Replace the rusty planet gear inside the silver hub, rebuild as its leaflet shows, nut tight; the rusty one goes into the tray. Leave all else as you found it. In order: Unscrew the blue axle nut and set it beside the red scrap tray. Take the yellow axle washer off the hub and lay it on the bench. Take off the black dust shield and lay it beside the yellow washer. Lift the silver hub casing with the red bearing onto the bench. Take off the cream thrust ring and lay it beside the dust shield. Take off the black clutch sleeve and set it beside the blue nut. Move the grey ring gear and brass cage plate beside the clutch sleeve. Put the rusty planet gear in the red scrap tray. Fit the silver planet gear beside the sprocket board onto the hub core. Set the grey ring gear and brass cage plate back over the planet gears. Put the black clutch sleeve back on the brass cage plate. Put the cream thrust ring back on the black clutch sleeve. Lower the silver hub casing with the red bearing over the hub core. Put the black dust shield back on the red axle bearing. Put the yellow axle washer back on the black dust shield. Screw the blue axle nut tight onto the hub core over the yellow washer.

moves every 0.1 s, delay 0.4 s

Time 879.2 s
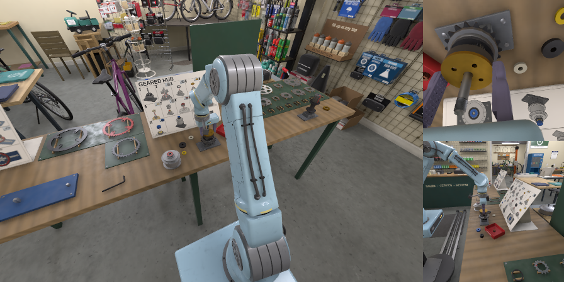C545 R487636398500600500409500459057e510538336

R500504500
hold
hold
R499501499500500500510
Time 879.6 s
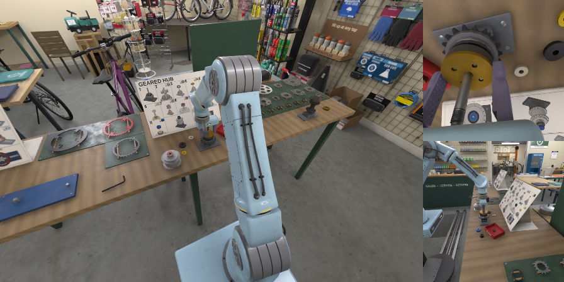C545 R487638398500600500409500459057e510539338

R499499499500500500508
R499492499
R499482500
R499465500
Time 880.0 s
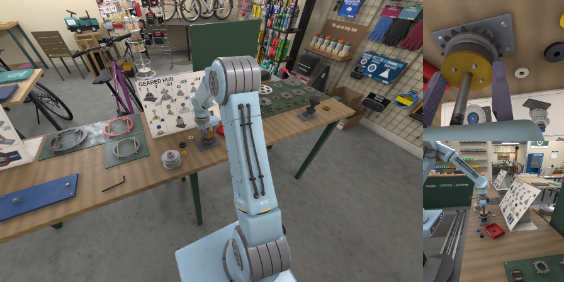C545 R487639398500600500409500459057e509539338

R500453501
R505454501
R511463504
R523485508
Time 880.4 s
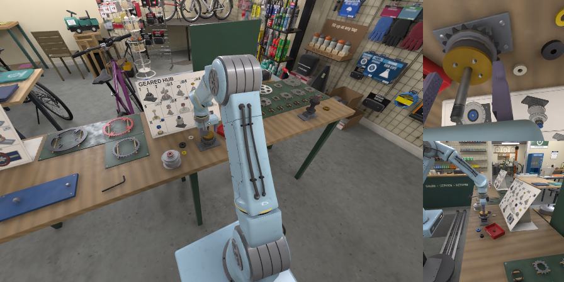C545 R486635398500600500409500459066e510538336

R534507511
R543525513
R548534515
R549538515
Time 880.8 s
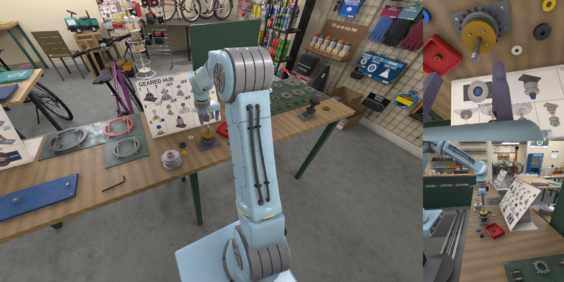C545 R488616399501600500409500459066e513532329

R549538515
R548536515501499500500
R546536514
R533532510
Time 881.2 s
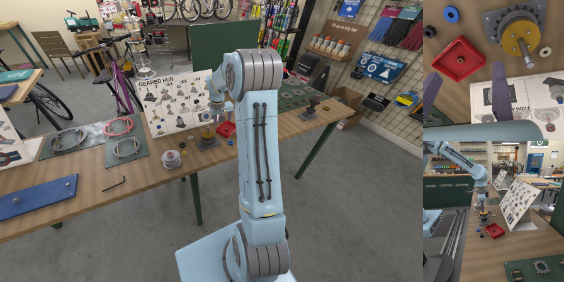C545 R506625404500600500409500459066e519535335

R517525505
R506514502
R502505500
hold
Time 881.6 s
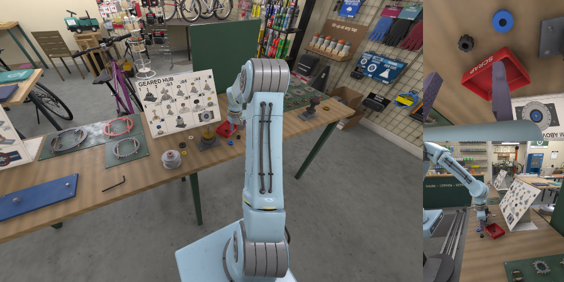C545 R527641411500600500409500458066e529544345

hold
R500507500500500500466
R500514500
R500516500
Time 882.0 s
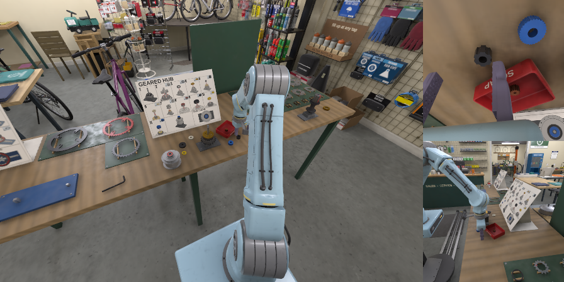C545 R532648412500600500409500458066e532547348

R500513500
R500507499
hold
R500500500
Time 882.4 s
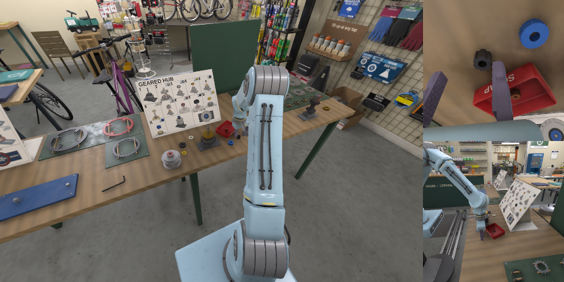C545 R532651412500600500409500458053e532549350

hold
R500500500500500500469
R501500501
R502500501
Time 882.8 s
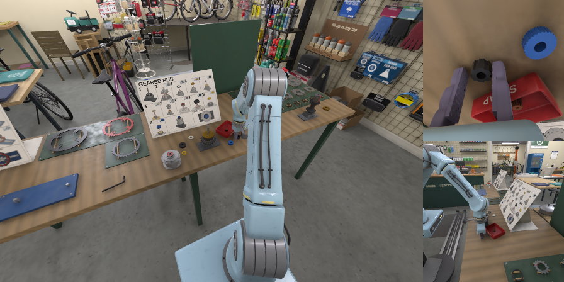C545 R532655412500600500409500458032e532550351

R502500501
R501500500
hold
hold
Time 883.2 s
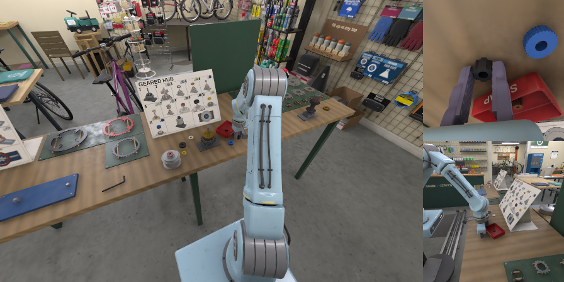C545 R532655412500600500409500458023e532551351

R499487500
R497472499500501500500
R490457497500503500500
R481451496499505500500
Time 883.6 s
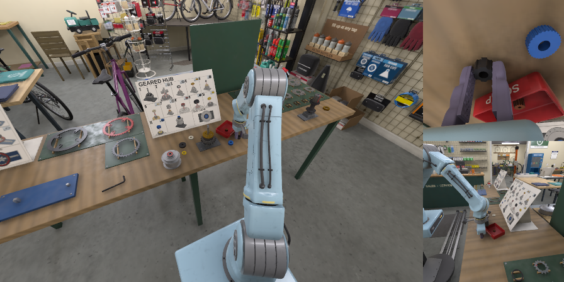C545 R533655413500600500409500458022e532551351

R470453493499508500500
R460460490500511500500
R452468487500514500500
R449475486499515500500
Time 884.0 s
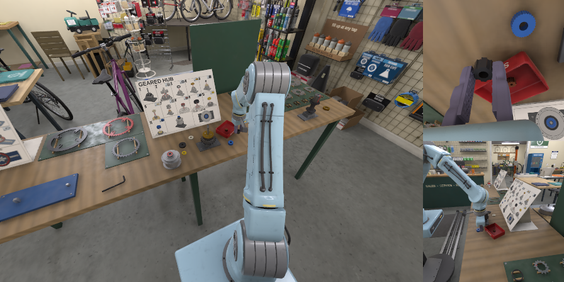C545 R529641412500600500408500461022e531545346

R449478487499514500500
R451480488500513500500
R462488490500511500500
R474498493500507500500
